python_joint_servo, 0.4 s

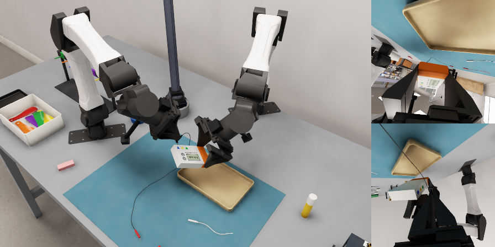R joints 27 -9 117 39 43 -44, 296 -62 147, -1 81 -58, -100 4 7, 4. L joints 33 11 105 35 49 -37, 341 9 98, -5 -75 -66, 98 9 -17, 62. Camera 914 -187 742, -74 18 -65, 23 97 1
right.servo_j([0.478, -0.150, 2.039, 0.689, 0.758, -0.770])
right.gripper.move(0.004)
left.servo_j([0.575, 0.198, 1.828, 0.611, 0.861, -0.641])
left.gripper.move(0.062)

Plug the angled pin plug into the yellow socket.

right.servo_j([0.472, -0.136, 2.026, 0.688, 0.753, -0.777])
right.gripper.move(0.000)
left.gripper.move(0.052)
